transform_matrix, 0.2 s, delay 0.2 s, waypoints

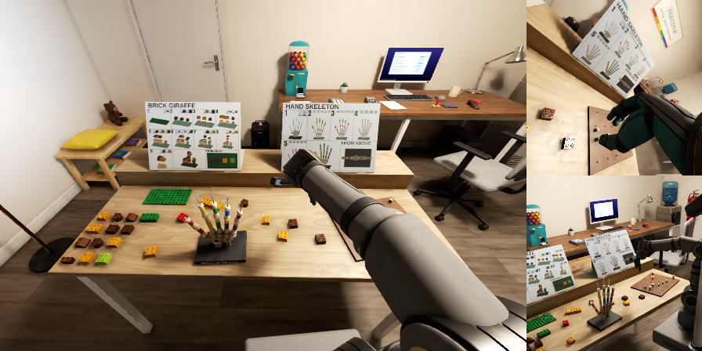R 437 -32 1001, 0 -17 -98, 82 -56 10, 25, tips 12 21 105, 20 58 105, 5 59 106. Base. Camera 25 152 1415, 78 -6 -62, -7 -100 0
matrix: 0.573 0.820 0.003 0.437 0.808 -0.564 -0.174 -0.032 -0.141 0.102 -0.985 1.001; gripper: 0.025; thumb: 0.012 0.021 0.105; index: 0.020 0.058 0.105; middle: 0.005 0.059 0.106
base: 0.000 0.000 0.000

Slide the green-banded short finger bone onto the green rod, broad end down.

matrix: 0.638 0.770 0.021 0.435 0.765 -0.630 -0.134 -0.100 -0.090 0.102 -0.991 0.976
